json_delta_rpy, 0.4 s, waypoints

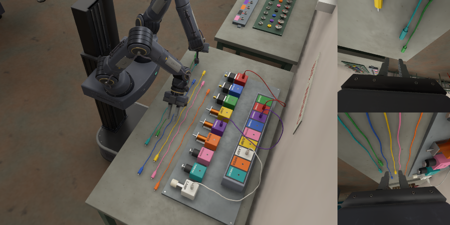R 410 -223 97, 7 -65 -76, 99 -3 11, 25. L 354 307 87, -6 64 -77, -98 -18 -8, 25. Base. Camera 762 -991 1262, -26 54 -80, 90 43 0

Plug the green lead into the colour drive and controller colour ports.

{"right": {"position": {"x": -48.7, "y": -37.0, "z": -42.9}, "rotation": {"roll": -10.0, "pitch": 6.4, "yaw": 5.3}}, "left": {"position": {"x": -36.7, "y": 13.7, "z": -33.3}, "rotation": {"roll": 9.7, "pitch": 6.2, "yaw": -4.2}}}
